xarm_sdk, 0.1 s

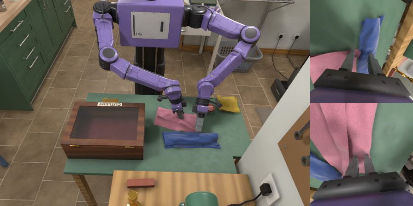R 438 185 18, 0 34 -94, -99 10 4, 20. L 534 263 34, 59 -10 -80, 79 -13 60, 41. Base. Camera 1200 9 931, -68 2 -73, -1 100 4
right.set_servo_cartesian([437.6, 184.9, 18.2, 177.7, 19.6, -96.7])
right.set_gripper_position(184)
left.set_servo_cartesian([534.2, 262.9, 33.9, 143.5, 0.1, 80.7])
left.set_gripper_position(371)
base.move(0.0, 0.0, 0.0)

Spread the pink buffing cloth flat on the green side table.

right.set_servo_cartesian([437.7, 185.1, 16.0, 177.5, 19.6, -96.7])
right.set_gripper_position(185)
left.set_servo_cartesian([538.1, 262.9, 33.1, 142.2, 0.1, 80.7])
